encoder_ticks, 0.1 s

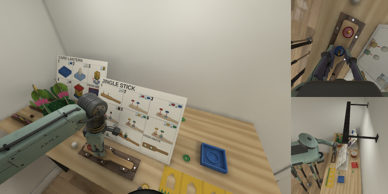R joints -100 101 81 136 -100 -94 -127, 498 199 51, -4 13 -99, 100 3 -4, 29. Torso joints 602. Base. Camera 242 0 544, 78 0 -62, 0 -100 0
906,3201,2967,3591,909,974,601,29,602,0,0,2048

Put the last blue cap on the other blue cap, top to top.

906,3198,2973,3593,916,976,599,20,602,0,0,2048
